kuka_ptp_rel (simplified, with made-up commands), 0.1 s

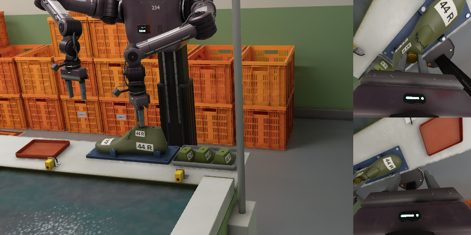R joints 117 44 -127 108 -68 13 -15, 468 -220 245, 0 0 -100, -25 -97 0, 64. L joints 87 20 -106 89 -73 -3 111, 473 61 145, 0 0 -100, -74 -67 0, 28. Torso joints 812. Base. Camera 2093 846 825, -87 -34 -35, -33 94 -7

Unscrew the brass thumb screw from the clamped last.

R: PTP_REL {A1 -0.41, A2 -0.04, A3 -0.16, A4 -0.09, A5 0.36, A6 -0.36, A7 -0.01}
L: PTP_REL {A1 0.19, A2 -0.30, A3 -0.93, A4 -0.16, A5 0.80, A6 0.20, A7 12.62}
L: GRIP(0.0)
SET_torso({t1 3.5})
